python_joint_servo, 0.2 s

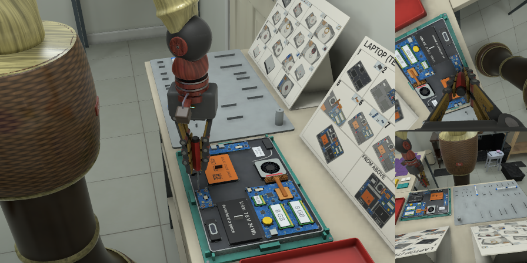R joints 33 19 45 95 0 20 -108, 433 -263 958, 0 0 -100, -96 26 0, 16. Torso joints 409. Camera 384 -1005 1539, 6 82 -56, 99 -10 -5
arm.servo_j([0.580, 0.335, 0.793, 1.660, 0.002, 0.345, -1.888])
arm.gripper.move(0.016)
torso.move(0.409)

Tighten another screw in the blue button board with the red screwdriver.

arm.servo_j([0.580, 0.332, 0.796, 1.664, 0.005, 0.338, -1.891])
arm.gripper.move(0.000)
